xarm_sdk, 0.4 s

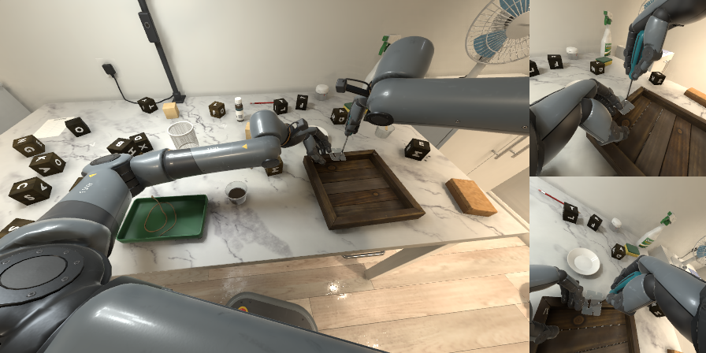R 611 -136 135, -1 0 -100, 99 -12 -1, 1, tips 25 36 122, 25 62 126, 6 45 119, -14 43 56. L 561 -73 66, -14 -71 -69, -98 22 -3, 34, tips 17 -22 124, 26 -72 125, 6 -72 124, -15 -73 121. Base. Head 13 50. Camera 123 17 440, 63 14 -76, 22 -98 0
right.set_servo_cartesian([611.0, -135.6, 134.8, -179.6, 0.1, 83.2])
right.set_gripper_position(11)
right.move_thumb(24.9, 36.0, 122.5)
right.move_index(24.8, 62.0, 126.1)
right.move_middle(5.6, 45.4, 118.9)
right.move_ring(-13.6, 43.2, 56.2)
left.set_servo_cartesian([560.8, -73.2, 65.6, -177.6, -46.5, -104.4])
left.set_gripper_position(302)
left.move_thumb(16.7, -21.6, 123.5)
left.move_index(25.8, -72.2, 124.5)
left.move_middle(5.6, -72.1, 124.5)
left.move_ring(-14.9, -72.6, 121.1)
base.move(0.0, 0.0, 0.0)
head.move(12.6, 49.6)

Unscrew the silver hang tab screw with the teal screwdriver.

right.set_servo_cartesian([611.0, -140.2, 130.7, -179.0, -0.6, 111.1])
right.set_gripper_position(5)
right.move_thumb(22.8, 50.5, 117.5)
right.move_index(22.8, 46.8, 121.1)
right.move_middle(5.6, 45.4, 118.1)
right.move_ring(-13.5, 43.2, 56.2)
left.set_servo_cartesian([561.4, -73.4, 54.4, -179.9, -46.7, -102.5])
left.set_gripper_position(306)
left.move_thumb(17.0, -20.9, 123.7)
left.move_index(26.0, -72.1, 124.5)
left.move_ring(-14.9, -77.4, 122.6)
base.move(0.0, 0.1, 0.0)
